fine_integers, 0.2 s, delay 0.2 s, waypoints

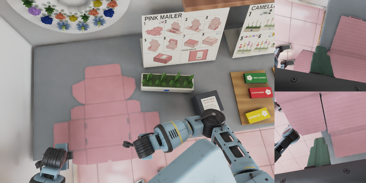R 342 -50 36, -3 -13 -99, 95 -32 1, 0. L 470 328 37, 4 12 -99, 95 -32 0, 0. Base. Camera 369 -1 1015, 24 -12 -96, -43 -90 0
34198,-4992,3617,24797,17800,-1542,0,46996,32772,3676,-24868,-17825,-1585,0,0,0,0

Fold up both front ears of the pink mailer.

34104,-4725,1017,24812,17812,-1539,34,46822,32412,1076,-24873,-17848,-1502,46,12,40,-1
